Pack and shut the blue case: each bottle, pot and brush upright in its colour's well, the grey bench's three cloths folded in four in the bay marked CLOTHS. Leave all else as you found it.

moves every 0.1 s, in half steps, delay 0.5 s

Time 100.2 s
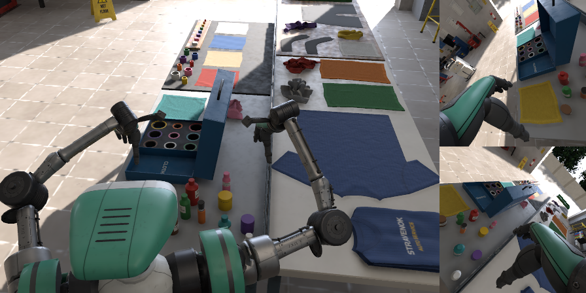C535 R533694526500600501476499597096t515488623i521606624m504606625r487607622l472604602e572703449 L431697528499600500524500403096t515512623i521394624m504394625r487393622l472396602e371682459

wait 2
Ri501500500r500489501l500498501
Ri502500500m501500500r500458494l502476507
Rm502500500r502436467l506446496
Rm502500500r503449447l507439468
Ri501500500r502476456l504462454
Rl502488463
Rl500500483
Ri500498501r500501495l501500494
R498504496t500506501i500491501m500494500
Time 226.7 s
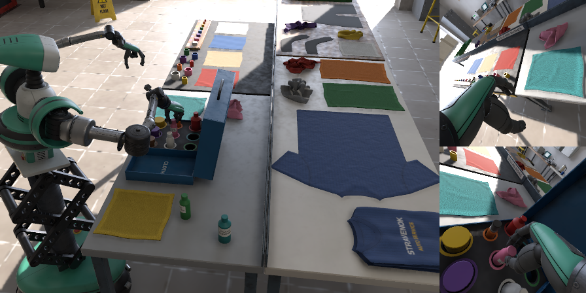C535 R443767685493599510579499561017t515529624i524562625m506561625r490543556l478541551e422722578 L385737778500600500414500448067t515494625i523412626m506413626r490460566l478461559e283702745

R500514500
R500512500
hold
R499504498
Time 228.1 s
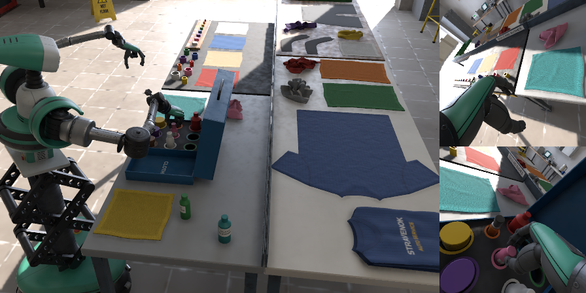C535 R443772685493599510579499561019t515528625i524562625m506561626r490543556l478541551e422725578 L385737778500600500414500448067t515494625i523412626m506413626r490460566l478461559e283702745

Rt500494500r500498507l501498506
Rl500499503
Rr500500504
Rl500500502
R499496498t500498500i500502500m500502500r500500502
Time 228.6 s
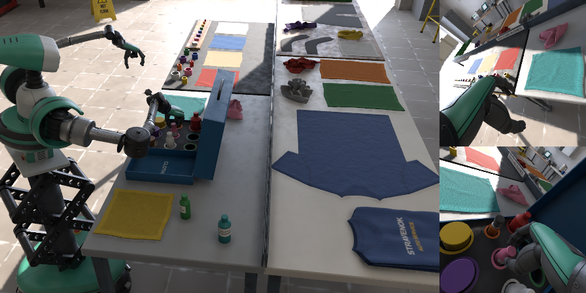C535 R443772685493599510579499561027t515524625i524567625m506566625r490543557l478541551e422725578 L385737778500600500414500448067t515494625i523412626m506413626r490460566l478461559e283702745

R499488498t500495500i500505500m500505500r500500502
R500478500l501500502
R500466500
R500452500
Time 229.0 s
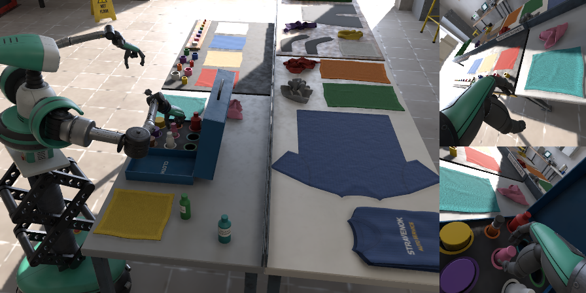C535 R443772685493599510579499562042t515518625i524575625m506576625r490540564l478540556e422725578 L385737778500600500414500448067t515494625i523412626m506413626r490460566l478461559e283702745

R501436493e505470496
R501430484
R504440458496502497500l500499501
R507458430494504496500
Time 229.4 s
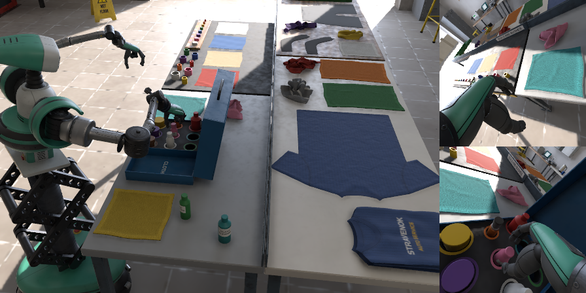C535 R443769685493599510579499562051t515514625i524580625m506580625r490540566l478540558e422724578 L385737778500600500414500448067t515494625i523412626m506413626r490460566l478461559e283702745

R512476413494506496500
R511494406492506497500
R511500406492506497500
R512500408492506497500
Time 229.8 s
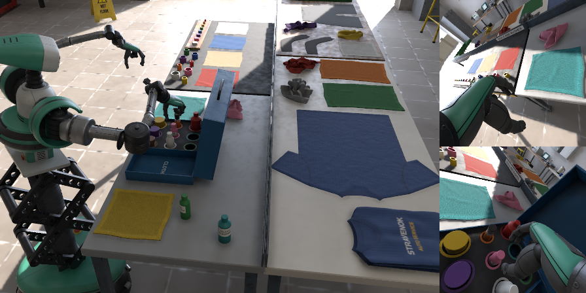C535 R443756682494599510579499561052t515514625i524580625m506580625r490540566l479540559e422719576 L385737778500600500414500448067t515494625i523412626m506413626r490460566l478461559e283702745

R512500408492504497500
R511500406492504497500
R513498405495508498500
R515498406497510499500
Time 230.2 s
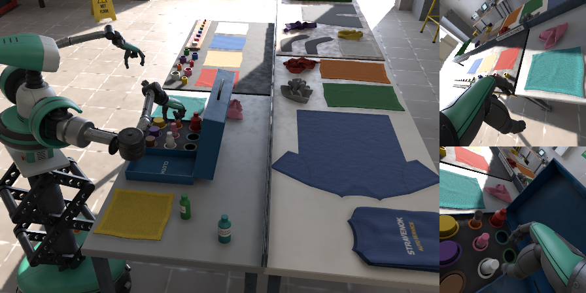C535 R446752663497600506582499558052t515513625i524580625m506580625r490540566l478539560e420716563 L385737778500600500414500448067t515494625i523412626m506413626r490460566l478461559e283702745

R515498406497510499500
R515496406500510500500
R516496408500510500500
R516498408498510501500
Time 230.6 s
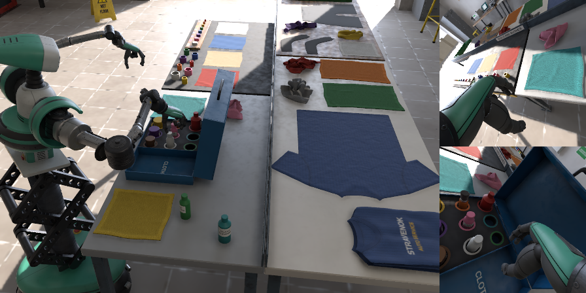C535 R449752643500600501584500555052t515513625i524580625m506580625r490540566l478539560e413713546 L385737778500600500414500448067t515494625i523412626m506413626r490460566l478461559e283702745

R516498408498510501500e441484455
R517498406500512500500e435486456
R517496406500512500500e439488465
R515498406500510500500
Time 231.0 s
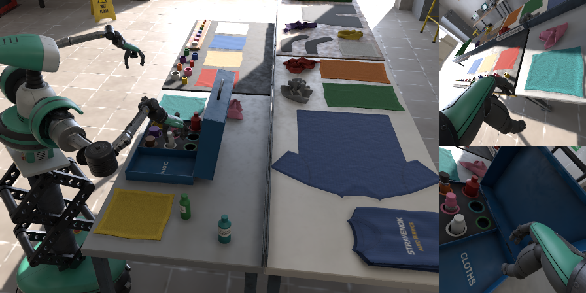C535 R452751620501600500588499547052t515513625i524580625m506581625r490540566l478539560e398708528 L385737778500600500414500448067t515494625i523412626m506413626r490460566l478461559e283702745

R519498409500510500500
R521498408500510500500
R528496409500510500500
R536496412500512500500
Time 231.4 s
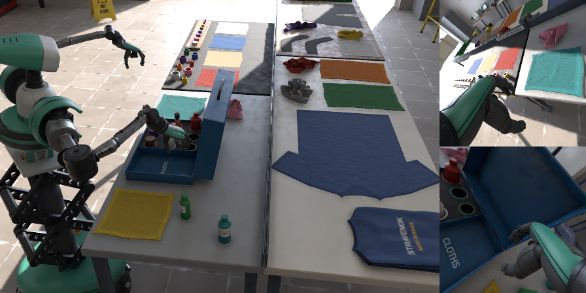C535 R456751602501600500591500541052t515513625i524580625m506580625r490540566l478539560e387705521 L385737778500600500414500448067t515494625i523412626m506413626r490460566l478461559e283702745

R546496419498512501500e495504498
R552496422498510501500
R558496426500510500500
R561496427500512500500
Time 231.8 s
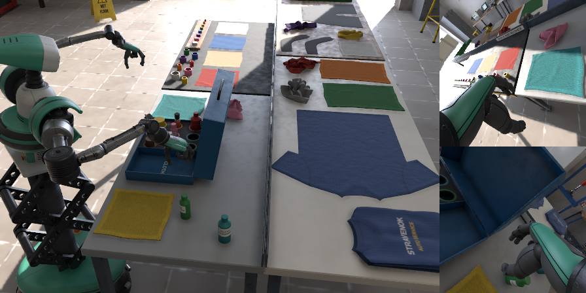C535 R460751582500600500594499534052t515513625i524580625m506580625r490540566l478539560e375702515 L385737778500600500414500448067t515494625i523412626m506413626r490460566l478461559e283702745

R561496429499512498500
R562496431499510498500
R564496430499510498500
R564496430499512498500
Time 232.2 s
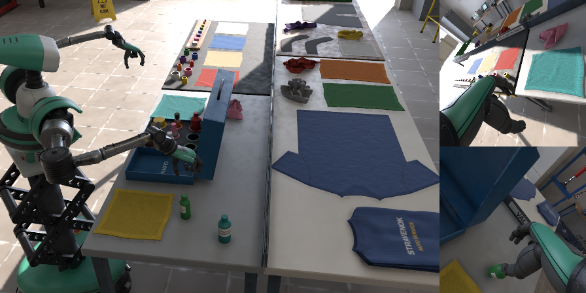C535 R470750565500600500597500526052t515513625i524580625m506580625r490540566l478539560e372702515 L385737778500600500414500448067t515494625i523412626m506413626r490460566l478461559e283702745

R561496429499512498500
R562494431499510498500
R560496431499510498500
R557500438500510500500
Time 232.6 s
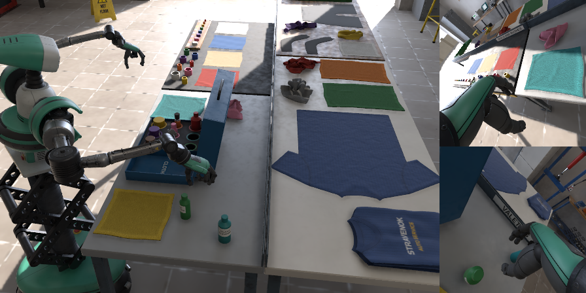C535 R483749549500600500598500518052t515513625i524580625m506581625r490540566l478539560e378703516 L385737778500600500414500448067t515494625i523412626m506413626r490460566l478461559e283702745

R542516453499508498500
R525532473
R510532489497502499500
R504526498
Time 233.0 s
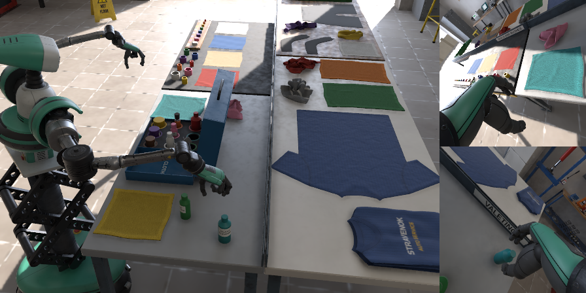C535 R497749534500600500599500510052t515513625i524580625m506581625r490540566l478539560e387705521 L385737778500600500414500448067t515494625i523412626m506413626r490460566l478461559e283702745

R500512500
hold
hold
R497508499t500502500i500498500m500498500
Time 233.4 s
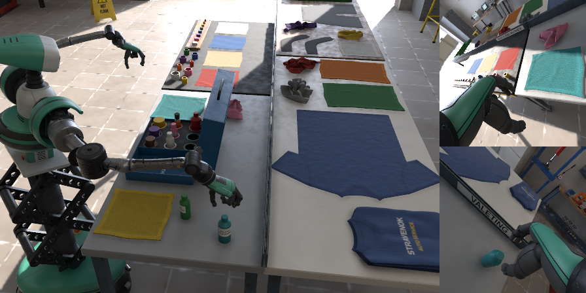C535 R504753525500600500600500506052t515513625i524580625m506581625r490540566l478539560e396707526 L385737778500600500414500448067t515494625i523412626m506413626r490460566l478461559e283702745

R497516499t500505500l500500499
R497526499t500502500
R500532500t500505499i499498500m500498500
R500534500t500499500i499500500m500499500l501500500
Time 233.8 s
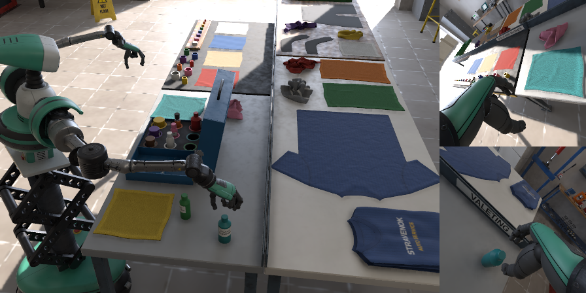C535 R505756525500600500600500505052t515513625i524580625m506581625r490540566l478539560e396708527 L385737778500600500414500448067t515494625i523412626m506413626r490460566l478461559e283702745

R500530500
R499526498i500501500m500501500
R497522499
R500518500
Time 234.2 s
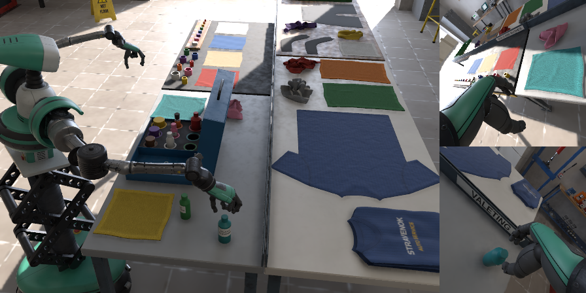C535 R504760525500600499600500505047t515516625i524578625m506579625r490540566l478539559e396708527 L385737778500600500414500448067t515494625i523412626m506413626r490460566l478461559e283702745

R500516500
R500510500
hold
hold
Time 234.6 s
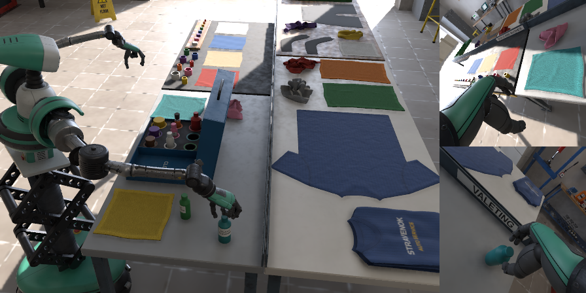C535 R504766525500600500600500505048t515516625i523578625m506578625r490540566l479539559e396708527 L385737778500600500414500448067t515494625i523412626m506413626r490460566l478461559e283702745

hold
Rt500506500i500495500m500495500
hold
Rm500495500
